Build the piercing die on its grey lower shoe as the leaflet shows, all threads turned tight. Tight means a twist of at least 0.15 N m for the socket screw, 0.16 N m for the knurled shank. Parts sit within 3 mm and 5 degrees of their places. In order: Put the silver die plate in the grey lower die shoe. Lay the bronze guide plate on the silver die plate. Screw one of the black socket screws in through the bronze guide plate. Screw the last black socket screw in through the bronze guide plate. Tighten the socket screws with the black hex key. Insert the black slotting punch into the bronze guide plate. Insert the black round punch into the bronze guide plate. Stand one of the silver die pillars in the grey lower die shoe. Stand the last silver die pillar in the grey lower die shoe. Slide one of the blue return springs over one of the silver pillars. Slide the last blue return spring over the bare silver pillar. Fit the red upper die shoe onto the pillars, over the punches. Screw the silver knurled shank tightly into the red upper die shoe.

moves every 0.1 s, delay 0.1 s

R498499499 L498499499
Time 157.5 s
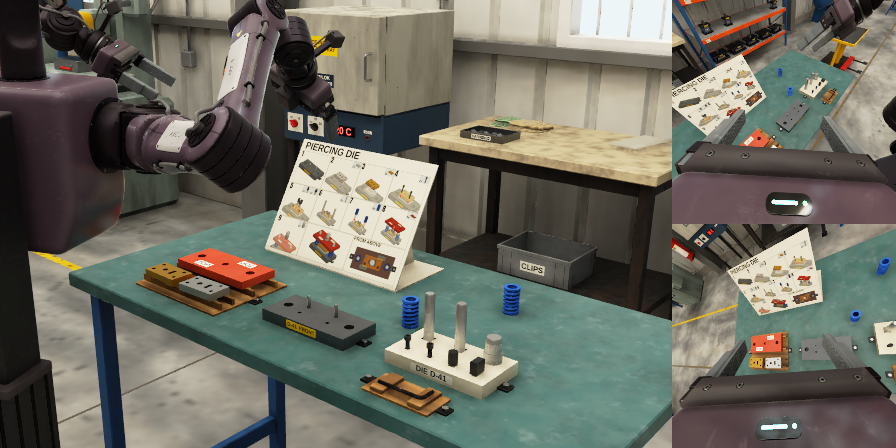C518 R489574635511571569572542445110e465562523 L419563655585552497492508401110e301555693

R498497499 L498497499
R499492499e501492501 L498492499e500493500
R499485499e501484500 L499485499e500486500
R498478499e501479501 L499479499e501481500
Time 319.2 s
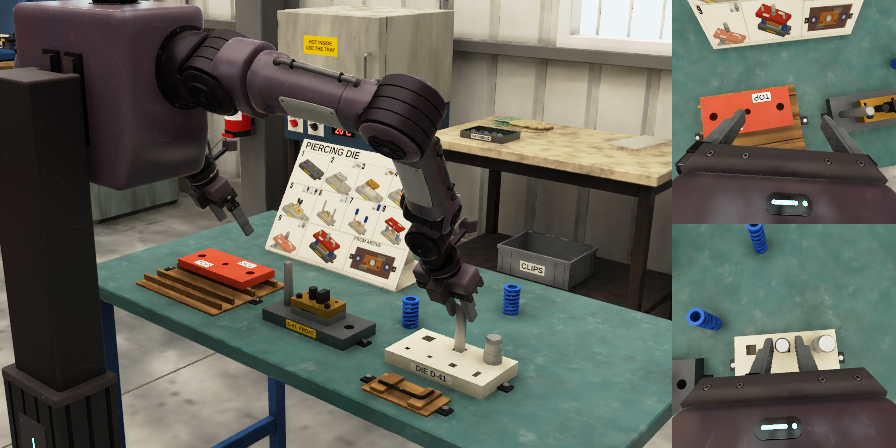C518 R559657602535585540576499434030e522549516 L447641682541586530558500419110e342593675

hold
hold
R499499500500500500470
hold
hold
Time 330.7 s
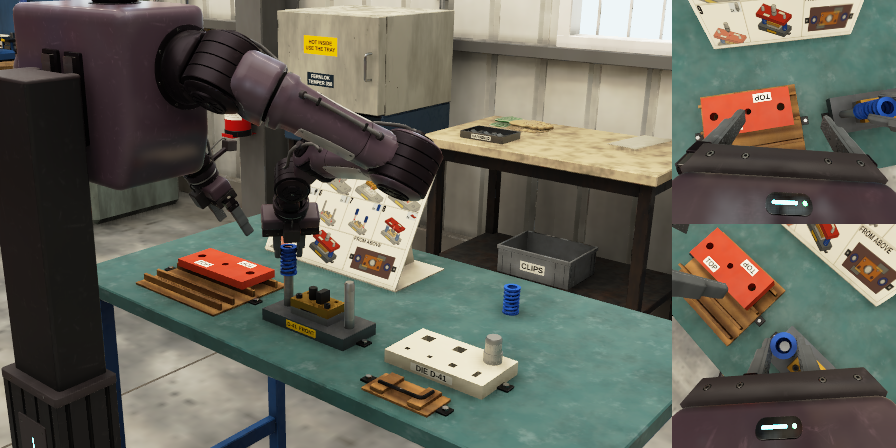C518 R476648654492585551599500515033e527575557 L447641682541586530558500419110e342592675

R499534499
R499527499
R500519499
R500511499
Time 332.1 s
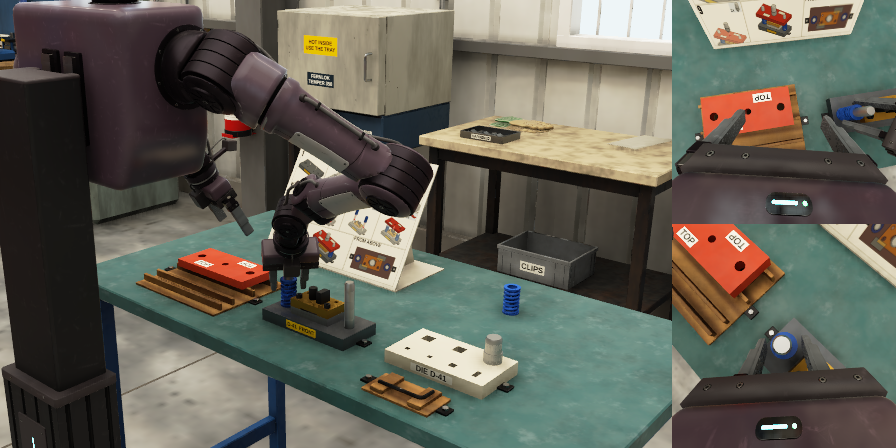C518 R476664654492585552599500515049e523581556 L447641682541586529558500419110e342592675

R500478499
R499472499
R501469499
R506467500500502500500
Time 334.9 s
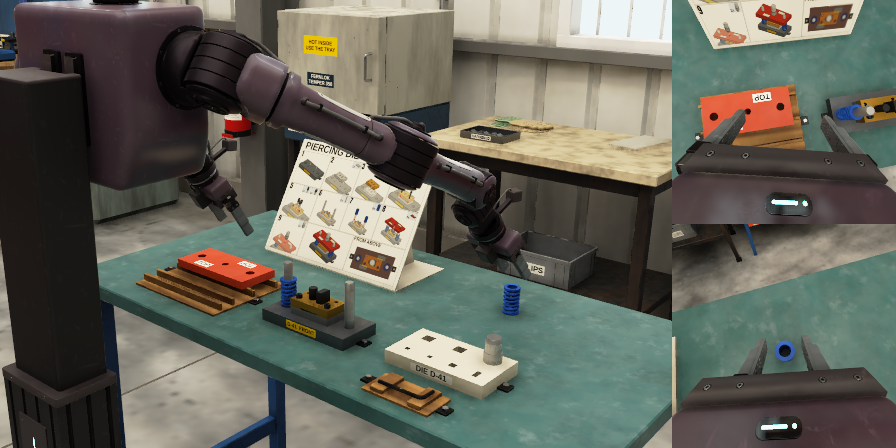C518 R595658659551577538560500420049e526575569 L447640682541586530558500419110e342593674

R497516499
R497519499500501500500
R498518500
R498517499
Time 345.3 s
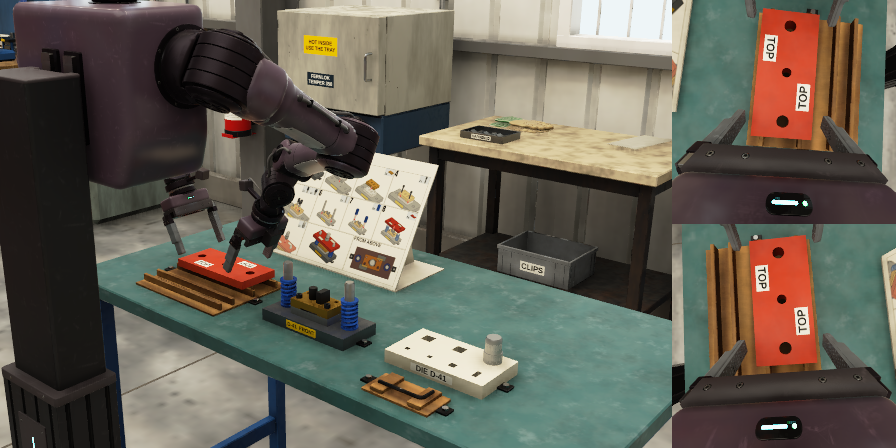C518 R451665690465588531566500576110e506579603 L423665714535588469434500424110e346570693

L500499498
hold
R501502498 L500502498
R502509498 L500509499e507502502
R502515498 L500515498e510501504
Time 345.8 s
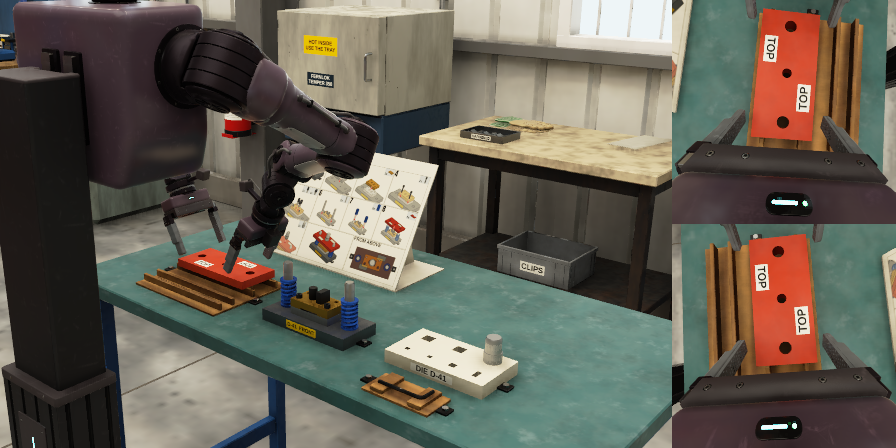C518 R451666689465588531566500575110e506580603 L423666714535588469435500424110e346571693

R502517498 L501517499500500499500e512501504
R501516499 L501517499e512502503
R499515499500500500500 L501515498e512503503
R499511498 L499511498e509503502
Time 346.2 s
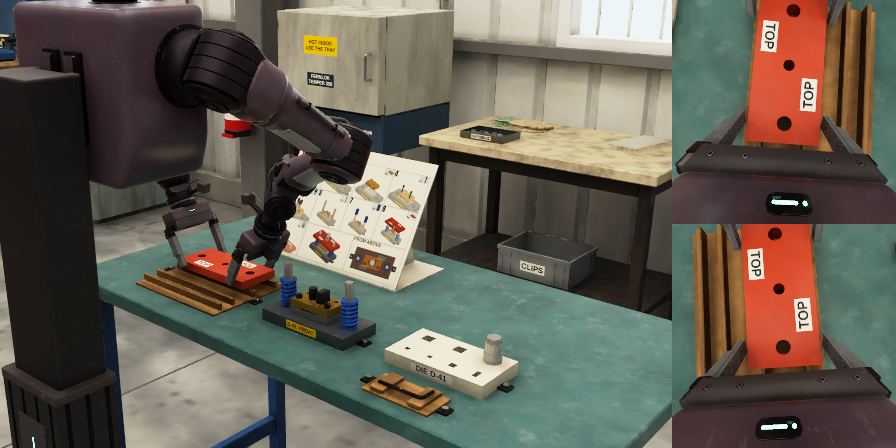C518 R452673689464588531565500576110e503582603 L423674714536588469434500424110e350571694

R500505498
L500500499
hold
hold
hold
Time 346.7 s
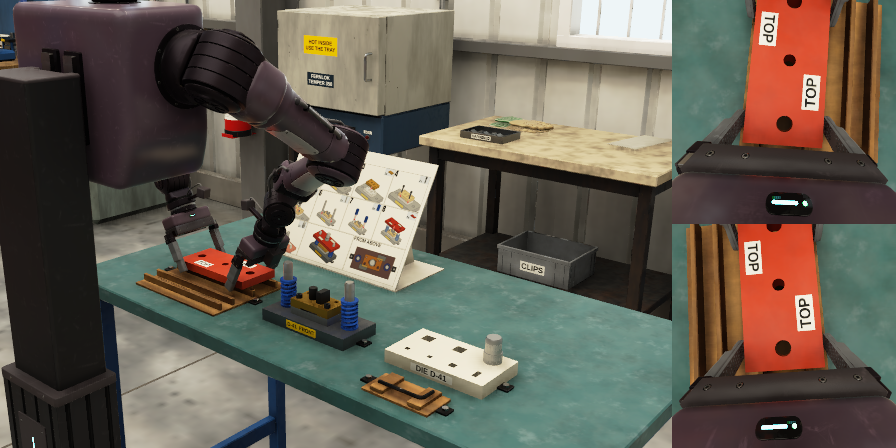C518 R452676689465588531566500575110e501583604 L423676714536588469434500424110e351571695

R500499498500500500460 L500499498500500500460
R500499498500500500460 L500499498500500500460
R500499498500500500460 L500499498500500500460
hold
R500499499500500500460 L500499499501500500460
R500499499500500500490 L500499499501500500490
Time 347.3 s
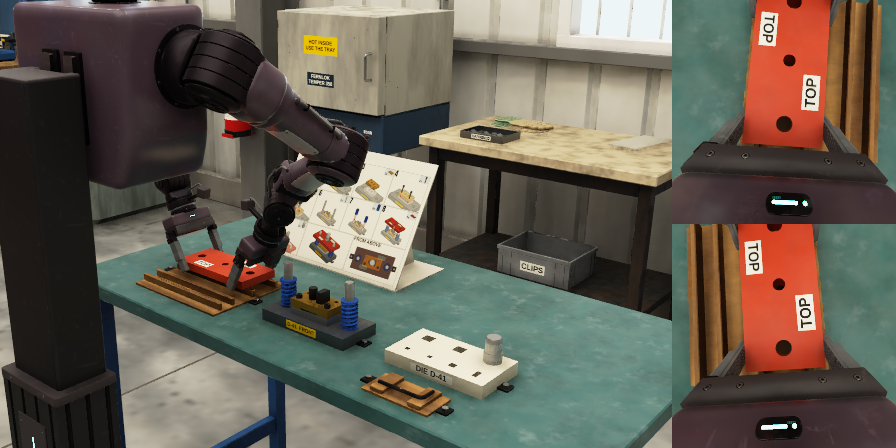C518 R452676689465588531566500575100e501583604 L423676714536588469434500424100e351571695

R500498499500500500490 L500498499501500500490
R501491499500500500490 L500491498501500500490
R501481498 L500481498
R504466495 L503466495
R508455490 L508456490
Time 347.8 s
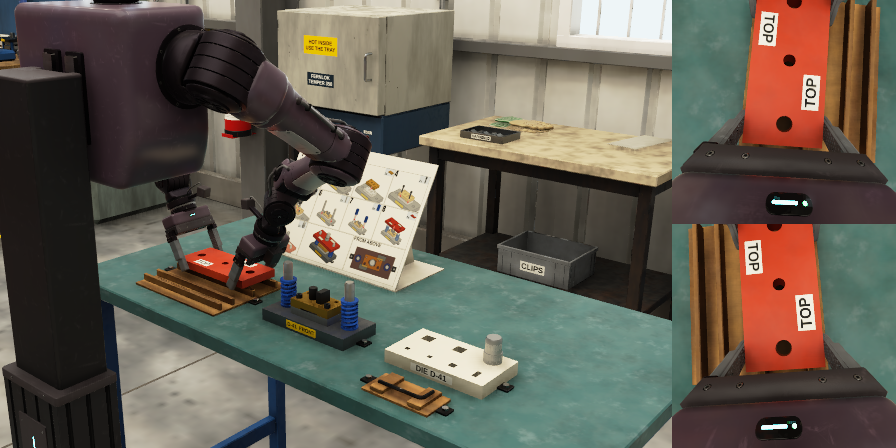C518 R452674689464588530565501576100e503583603 L423674714535588469435499424100e349570695

R515451481 L513451482
R521455475 L519455476
R526465471 L524465472
R528473469 L527473470
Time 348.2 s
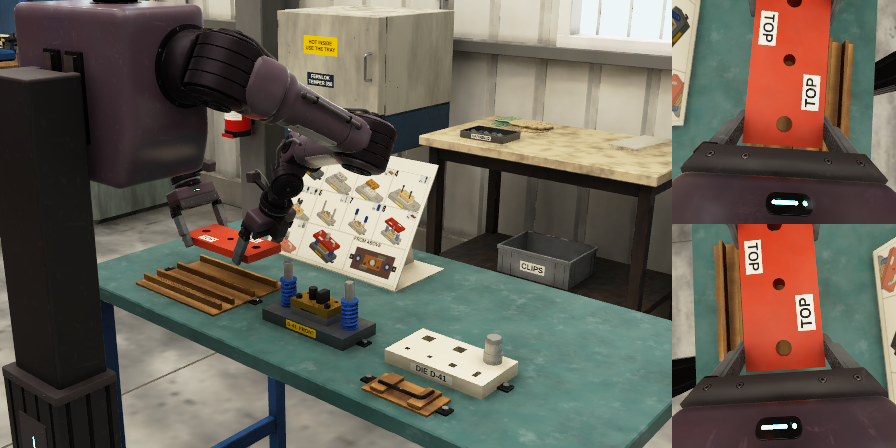C518 R457657683465588531565500576100e514576596 L428657708535589470435500424100e344564695

R530477467 L528478468
R531480465 L529480466
R530483464 L529483465
R531484463 L529484465
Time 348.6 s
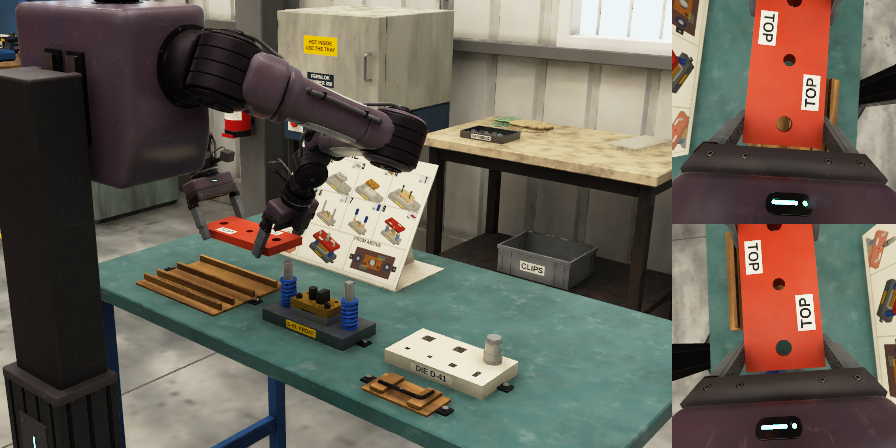C518 R470649669465588531565500576100e525571580 L441649694535589470435500424100e347565696

R531485463 L529485464
R532486463 L530486464
R532487463 L530487465
R532487464 L530487465
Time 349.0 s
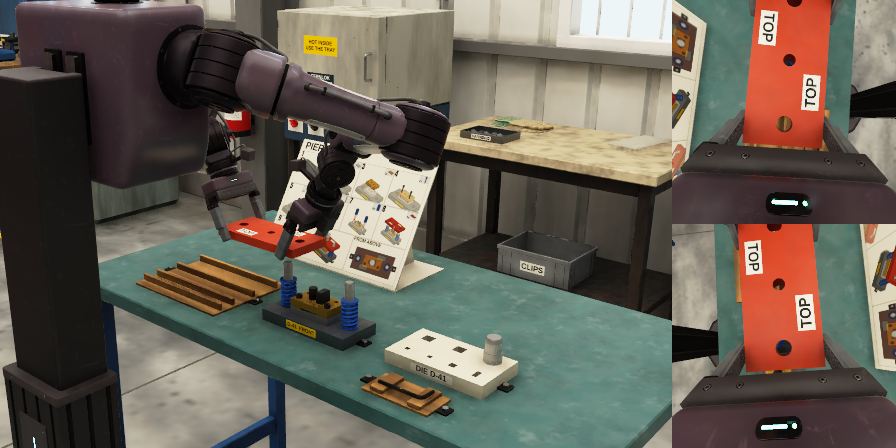C518 R483644653465588531565500576100e531566563 L454645678535589470435500424100e357569697

R531489463 L530488465
R531491463 L530490464
R530496463 L529495465
R528501466 L527501467
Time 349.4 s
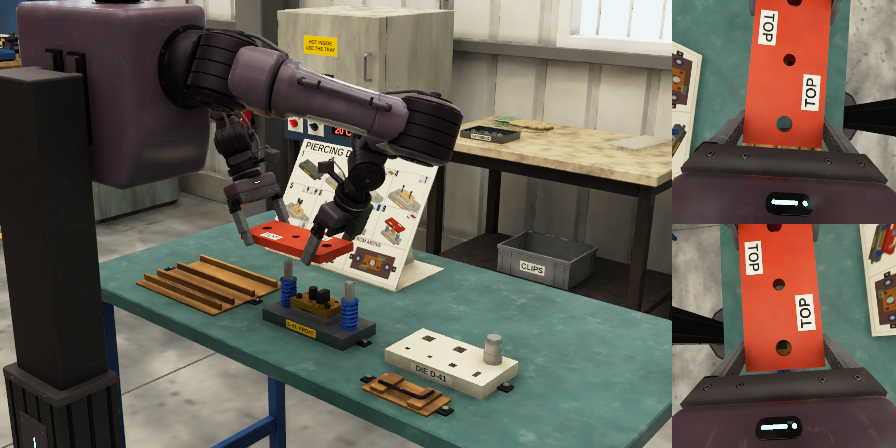C518 R497642638464588531565500576100e532559545 L468642663535589470435500424100e371574697

R521508474 L519507476
R512512484 L510512486
R504511493 L503511494
R500506498 L498506499
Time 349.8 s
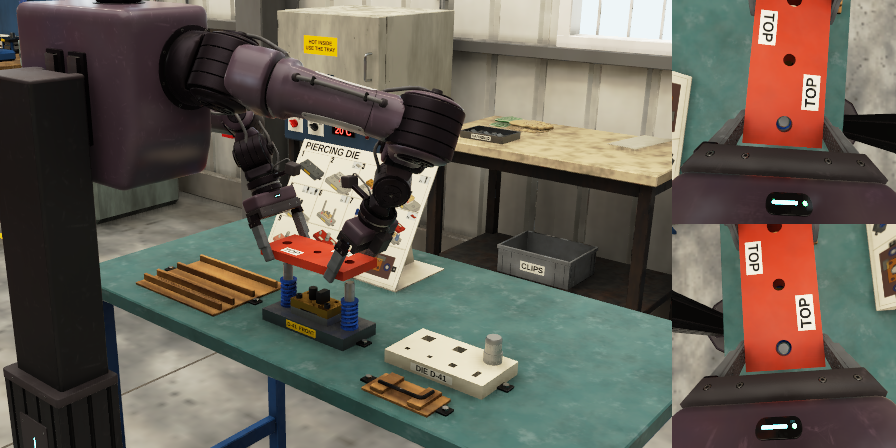C518 R507648626464588531565500576100e530557536 L478648651535589470435500424100e382580693

R499501499 L497500501
L498496500500501499500
hold
hold
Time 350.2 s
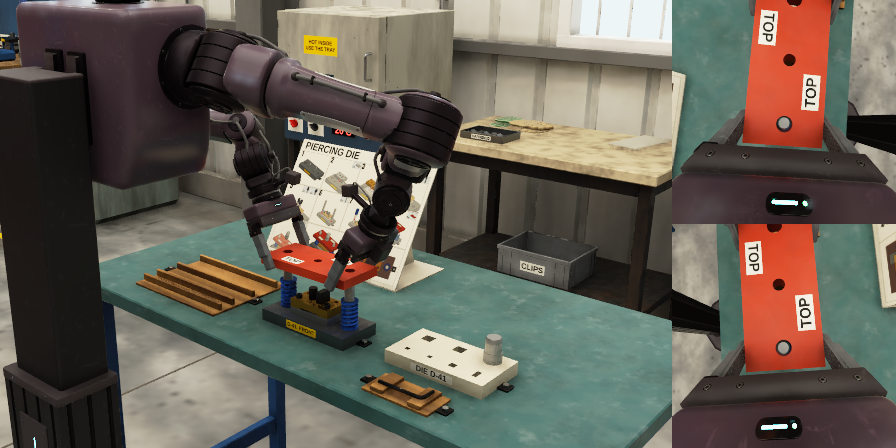C518 R507650627464588531565500576100e530558536 L478650652535589470435500424100e382580693

hold
R499496499 L498495501
R498496500 L497496501
R498498499 L497497500
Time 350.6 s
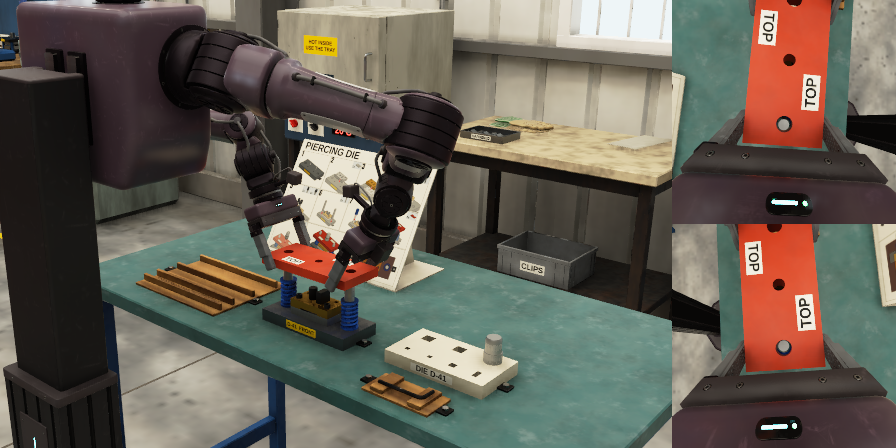C518 R507650626464588531566500575100e530558536 L478650651535589470435500424100e382580693

R499499498 L497498500
R499500498 L498499500
R500501498 L499500500
R500501498 L498500500
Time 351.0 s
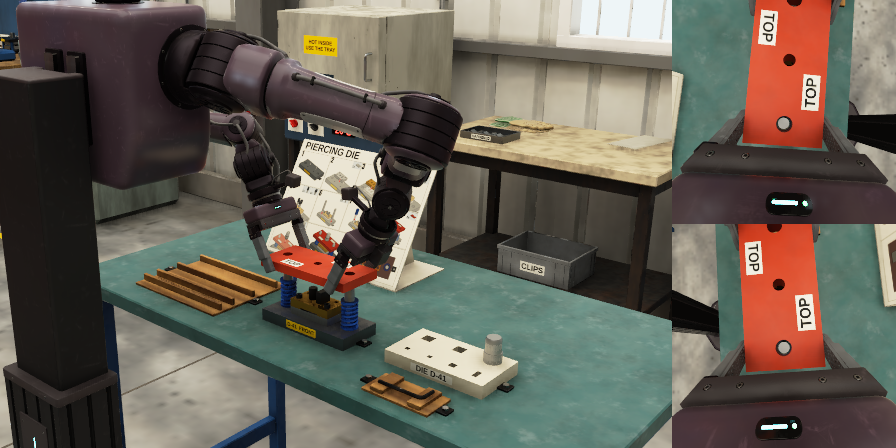C518 R506652627464588531566500575100e530559536 L478652652535589470435500424100e382581693

R499500498 L498500500
R499500499 L498500500
R499500499 L498499500
R499500499 L498499500
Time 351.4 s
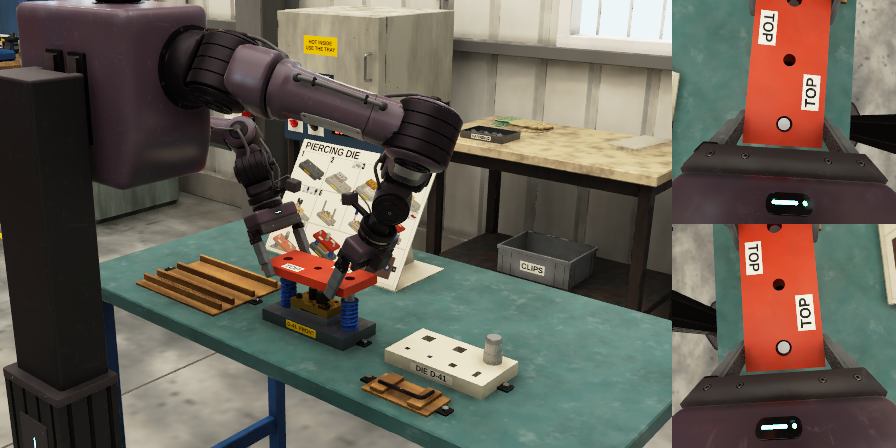C518 R506654626464588531566500575100e530560537 L478654652535589469434500424100e382582692

R500501498 L498500500
R500501498 L498500500
R499500499 L498499500
R499500499 L498499500
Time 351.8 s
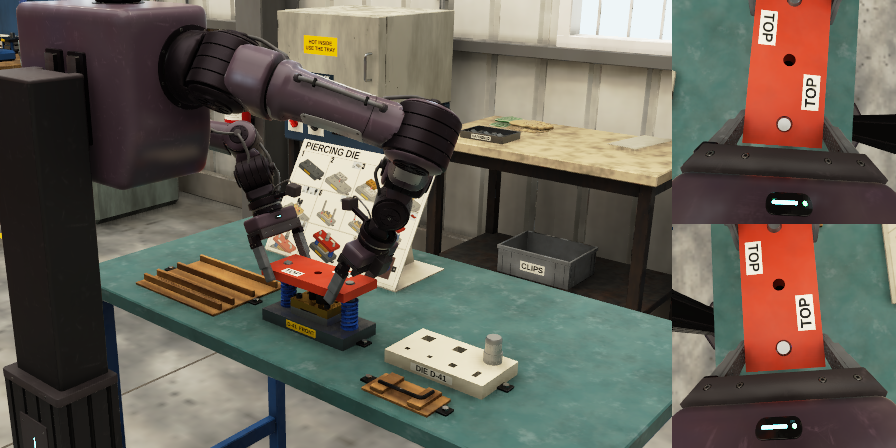C518 R507657626464588531566500575100e530561538 L478657652535589470435500424100e382582692

R499500498 L498500500
R500500498 L498500500
R500500499 L498499500
R500501499 L498500500
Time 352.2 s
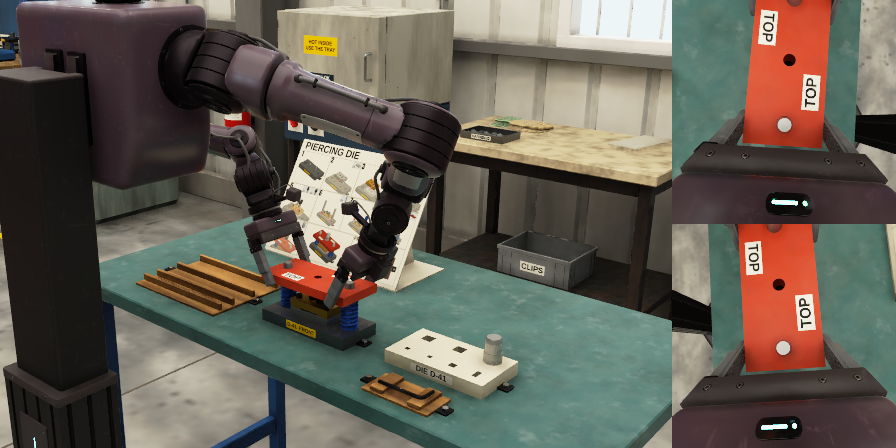C518 R506659626464588531566500575100e530561538 L478659651535589469434500424100e382583691

R499500499 L498500500
R499498498
hold
hold
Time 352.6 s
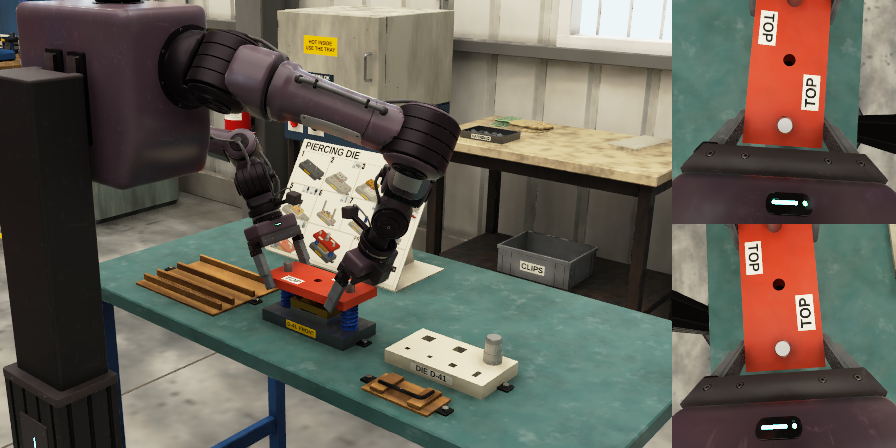C518 R507660627464588531566500575100e529562539 L478661652535589470435500424100e382584691

hold
R499495499500500500500 L497494500500500500500
hold
hold
hold
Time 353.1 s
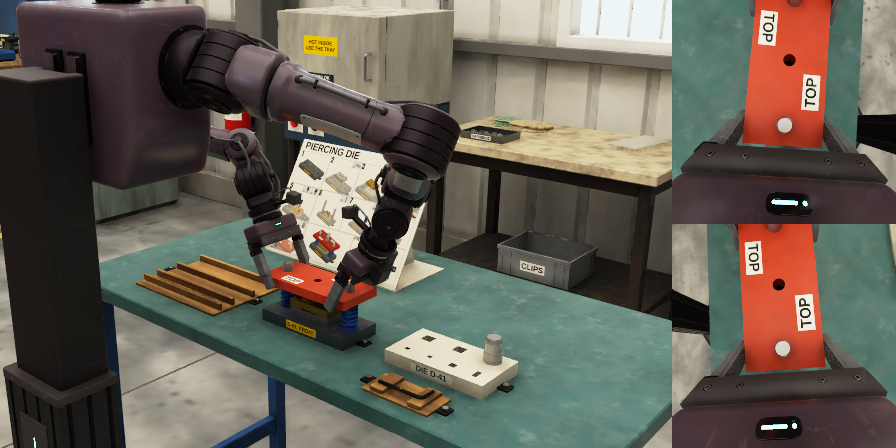C518 R506660626464588531565500576100e529562539 L478660651535589470435500424100e382584691

R498499499500500499510 L498499500500500499510
hold
L498499500
hold
R498499500500500500500
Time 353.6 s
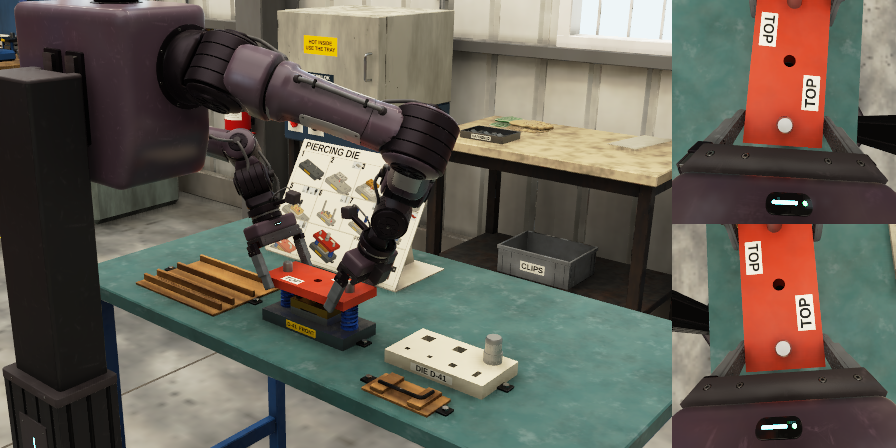C518 R506660626464588531566500575100e529562539 L478660651536588470435500424110e382583691

hold
hold
hold
hold
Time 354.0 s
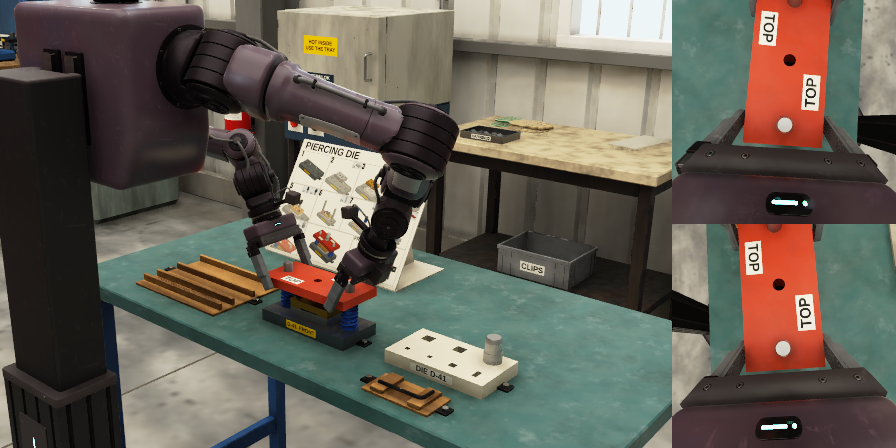C518 R506660626464588531566500575102e529562539 L478660652535589470435500424110e382584691

R499499499
R499496499 L499496499
R500487499 L499487499500501500500
R500478500499501500500 L500478500
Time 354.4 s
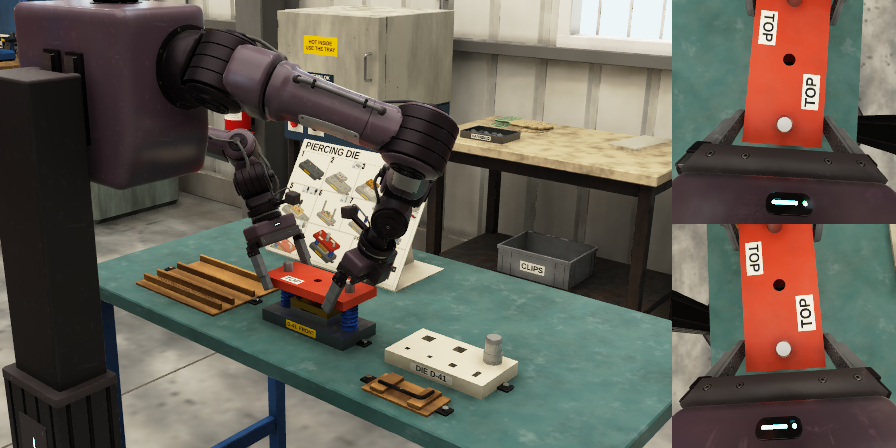C518 R506660626464588531566500576110e529562539 L477660651535589470435500424110e382584691

R499472500 L499473500
R502470497499501499500 L496470503500496499500
R515470490498503498500 L488469511500484499500
R529474482495507497500 L479472519500472499500
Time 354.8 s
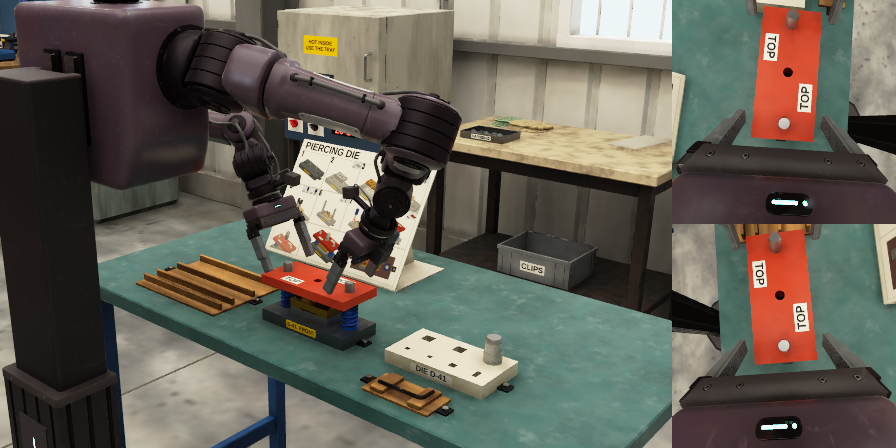C518 R507649626465589531567500575110e530558536 L477649652536588470436501423110e381580693

R542484475493510496500 L473481526500463498500
R550493471491512495500 L471490529500459498500
R553500469489514494500 L470495530499458499500
R554504470489515493500 L470497531500458499500
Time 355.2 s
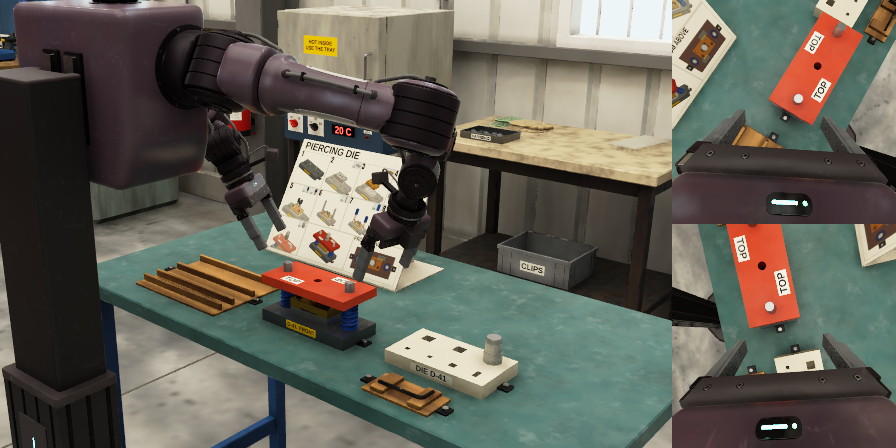C518 R525642616474593526577503564110e529552529 L467641663548587493483502402110e363578694

R554507469489515493500 L467500532500458498500
R553508468489515493500 L467500530500462498500
R552511469489514493500 L470500525500472499500
R549516470490513493500 L478500518500483500500
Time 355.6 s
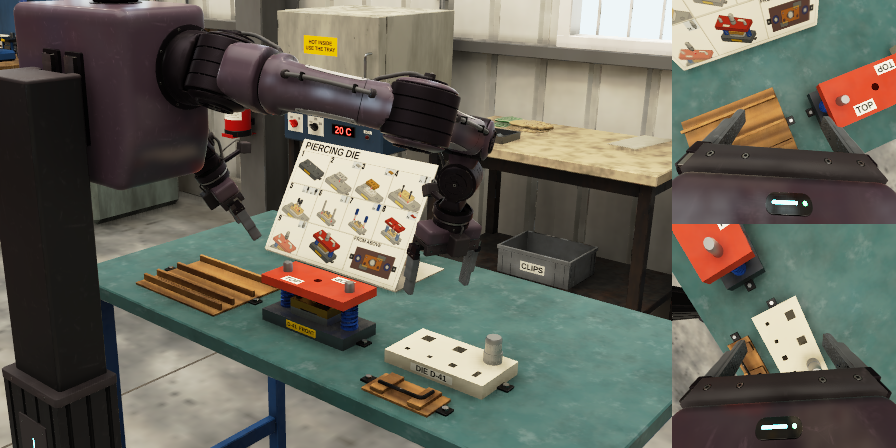C518 R549645602489598514590504544110e529551529 L453640676545586522544500410110e350576692

R544525473491512494500e506507519 L489501509500492500500
R536532478493510495500 L496501502
R521532488495506496500
R507530494497503498500
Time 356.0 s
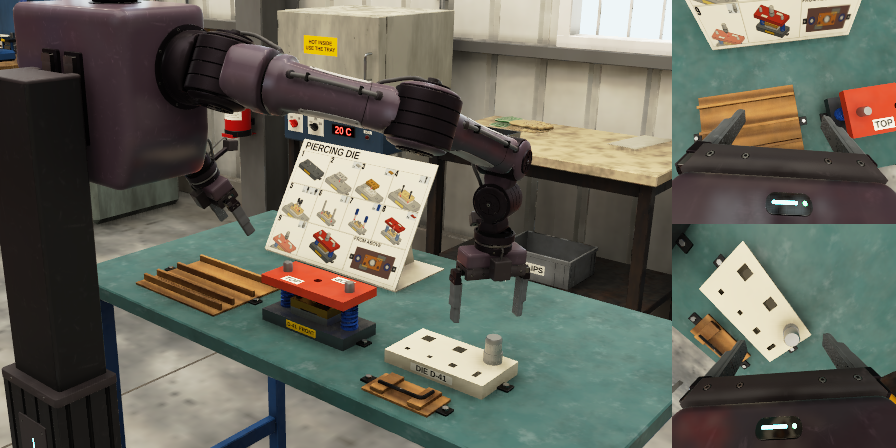C518 R570655591498600502596501527110e530554535 L447640681541586529558500418110e347575691

R500525499
R498522500
R498521500
R498517500
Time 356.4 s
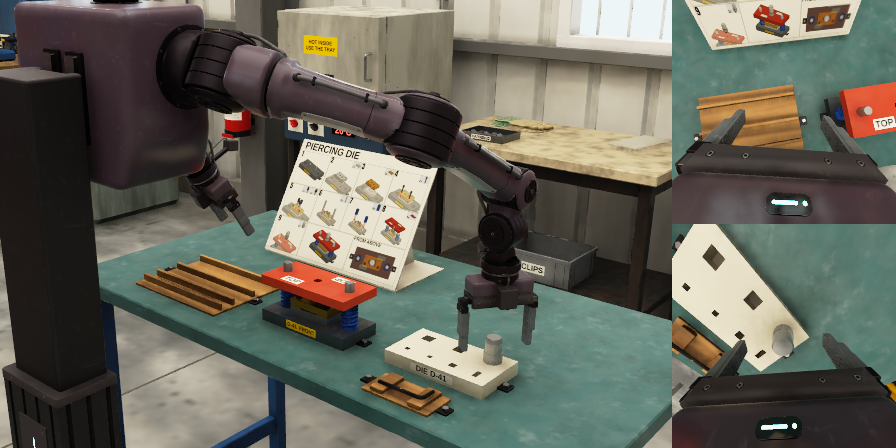C518 R572667589500600500597501524110e531559541 L447640681541586529557500418110e347575691

R498509500
hold
R499498500
hold
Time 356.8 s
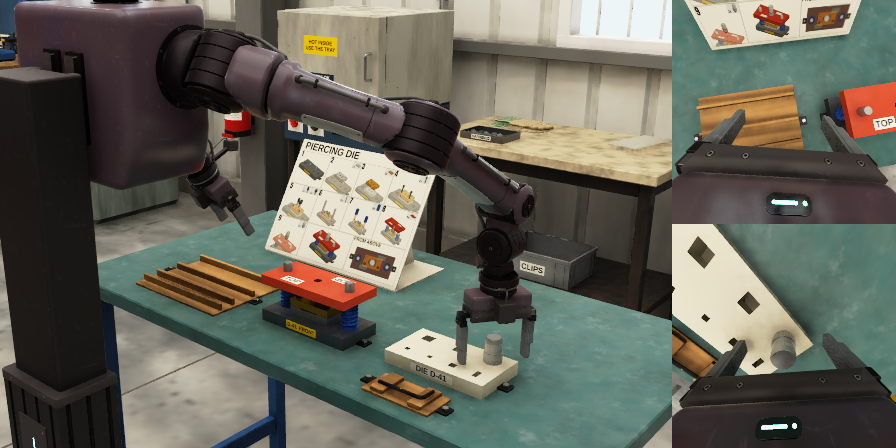C518 R572673589500600500597500524110e530562543 L448640681541586529557500418110e347575691

hold
hold
R498498501 L498500501
hold
hold
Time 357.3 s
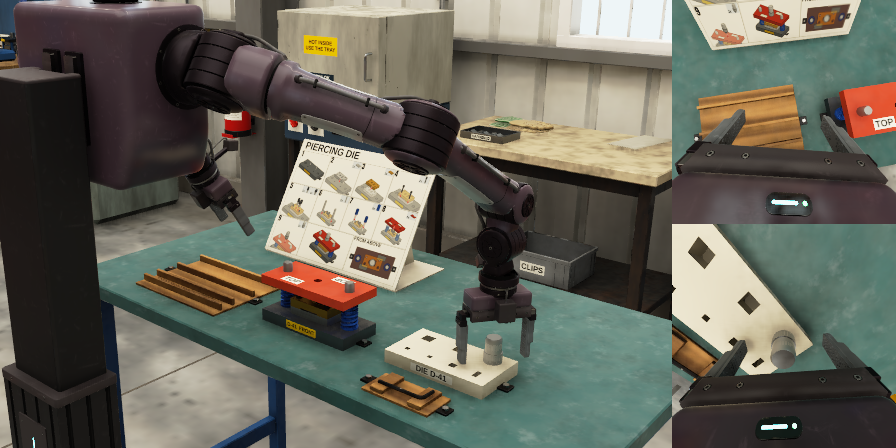C518 R572672589500600500597500524110e530562543 L447640681541586529557500418110e346575691

R498498500500500500460
R498499500500500500460
R499499500500500499460
hold
R498499499500500500460
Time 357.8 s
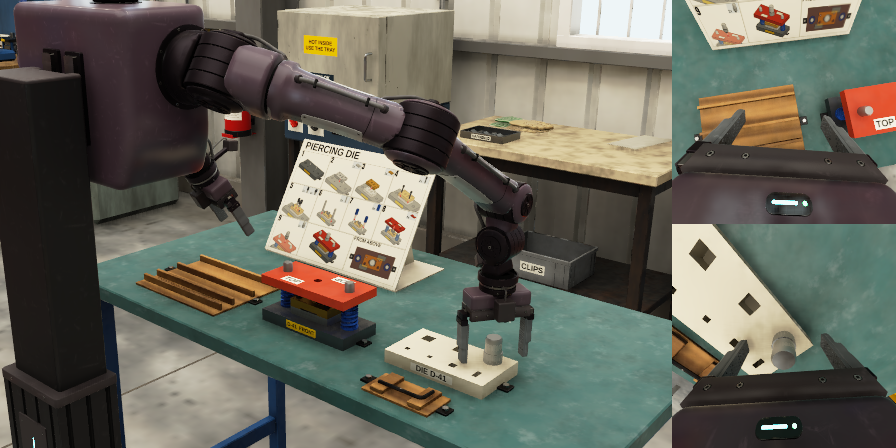C518 R572672590500600500597500524097e530562543 L447640681541586529557500418110e346574691

R498499499500500500460
R498498500500500500460
R499498500500500500460
R499499500500500500460
